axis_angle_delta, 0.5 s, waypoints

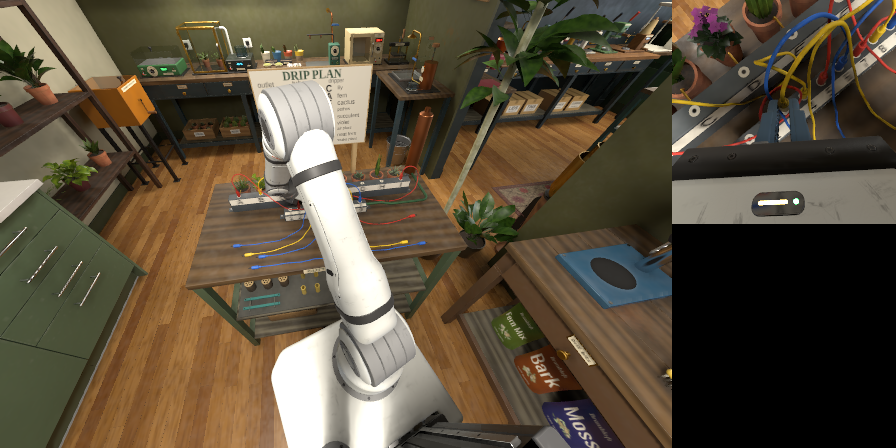R 654 -73 108, 40 -48 -78, -79 -62 -2, 11. Base. Head -26 49. Camera -6 115 719, 59 -29 -75, -45 -90 0

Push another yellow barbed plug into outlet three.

position: 0.1 -0.1 -1.4; rotation: -0.89 -0.29 0.36 0.8; gripper: 0.0
base: 0.0 0.0 0.0
